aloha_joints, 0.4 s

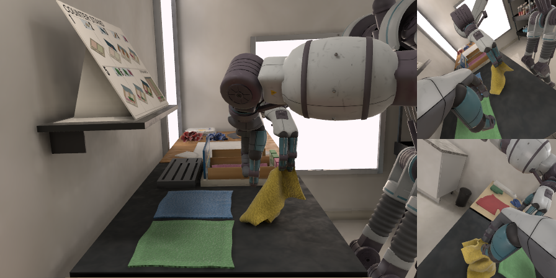R joints 76 15 -79 114 62 -66 3, 441 251 176, 0 1 -100, 0 100 1, 1, tips 22 48 151, 29 70 154, 6 69 153. L joints 48 74 -35 101 112 -79 -75, 550 437 205, 1 0 -100, 1 100 0, 51, tips 21 -22 153, 30 -93 155, 6 -94 154. Torso joints 527. Base. Camera 597 1208 434, 7 -98 -18, -100 -7 -4
[0.842, 1.294, -0.610, 1.756, 1.957, -1.382, -1.302, 0.43, 0.021, -0.022, 0.153, 0.030, -0.093, 0.155, 0.006, -0.094, 0.154, 1.331, 0.263, -1.380, 1.983, 1.087, -1.143, 0.055, 0.01, 0.022, 0.048, 0.151, 0.029, 0.070, 0.154, 0.006, 0.069, 0.153, 0.527, 0.000, 0.000, 0.000]

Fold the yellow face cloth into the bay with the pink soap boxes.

[0.842, 1.294, -0.610, 1.756, 1.957, -1.382, -1.302, 0.43, 0.021, -0.023, 0.153, 0.030, -0.093, 0.155, 0.006, -0.094, 0.154, 1.297, 0.265, -1.406, 2.011, 1.031, -1.137, 0.085, 0.00, 0.023, 0.059, 0.148, 0.029, 0.061, 0.150, 0.006, 0.066, 0.152, 0.527, 0.000, 0.000, 0.000]
